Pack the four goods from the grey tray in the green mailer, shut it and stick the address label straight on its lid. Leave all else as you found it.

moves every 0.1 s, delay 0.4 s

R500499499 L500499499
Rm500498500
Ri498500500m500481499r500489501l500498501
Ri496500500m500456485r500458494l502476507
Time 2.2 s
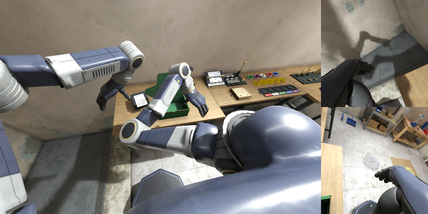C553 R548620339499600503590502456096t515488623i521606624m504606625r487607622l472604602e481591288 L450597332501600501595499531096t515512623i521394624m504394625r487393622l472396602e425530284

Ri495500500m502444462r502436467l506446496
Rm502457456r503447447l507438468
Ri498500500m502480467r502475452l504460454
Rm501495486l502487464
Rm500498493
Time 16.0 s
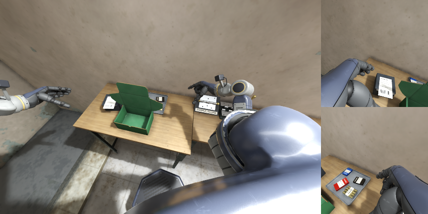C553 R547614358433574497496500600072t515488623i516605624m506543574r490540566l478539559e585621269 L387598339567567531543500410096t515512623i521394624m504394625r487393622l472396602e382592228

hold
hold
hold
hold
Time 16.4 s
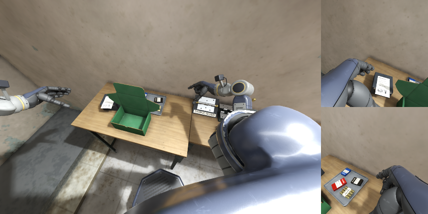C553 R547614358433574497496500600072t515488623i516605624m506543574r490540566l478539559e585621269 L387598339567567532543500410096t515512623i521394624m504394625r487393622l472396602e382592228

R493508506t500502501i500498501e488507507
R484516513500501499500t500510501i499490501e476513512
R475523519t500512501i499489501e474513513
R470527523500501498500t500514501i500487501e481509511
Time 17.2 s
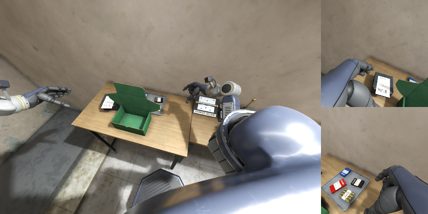C553 R538623366435576497497501600055t515499625i515594625m506543574r490540566l478539559e577625275 L387599339567567532543500410096t515512623i521394624m504394625r487393622l472396602e383592228

R469529525501502498500t500507500i501490499m500500499r500500499
R469529525501502498500t500501500i500498500m500500501r500501500
R469529525500502499500t500505500i500496500m501500500
R470529524500502499500t500501500i500505501m500500501r500500501
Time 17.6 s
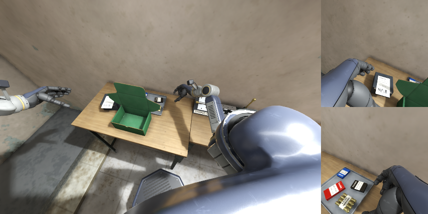C553 R524636377436577499499501600043t515506625i515584625m506543574r490540566l478539559e573626280 L387598339567567532543500410096t515512623i521394624m504394625r487393622l472396602e382592228

R472527523501502499500i500503500
R474525522501503499500i500503500
R479520518501502499500
R485514513501501499500e494493517
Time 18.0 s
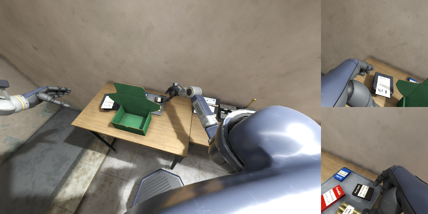C553 R510650388438579499501501600035t515512624i515579625m506543574r490541566l478539559e570624290 L387598339567567532543500410096t515512623i521394624m504394625r487393622l472396602e383592228

R493506507e498495510
Re499498504
hold
hold
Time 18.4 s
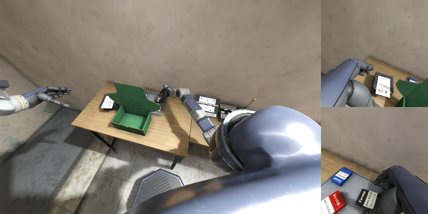C553 R500659396440580501502501600037t515511625i515582625m506543575r490540566l478539559e567622298 L387598339567567532543500410096t515512623i521394624m504394625r487393622l472396602e383592227

hold
hold
hold
R501500500
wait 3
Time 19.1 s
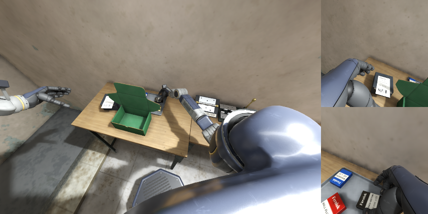C553 R500660396440580502503500600037t515511625i515582625m506543575r490540566l478539559e567621299 L387598339567567532543500410096t515512623i521394624m504394625r487393622l472396602e383592227

R501500499500501500500
R502503498
R501504498500501500500
R501505498500501500500
R501505498500501500500
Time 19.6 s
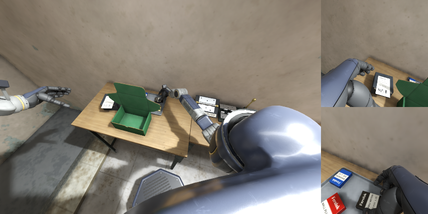C553 R500660397440580502503500600037t515511625i515582625m506543575r490540566l478539559e566621299 L387598339567567532543500410096t515512623i521394624m504394625r487393622l472396602e383592227

R502505498500501500500
R501505498
R501505499
R501505500
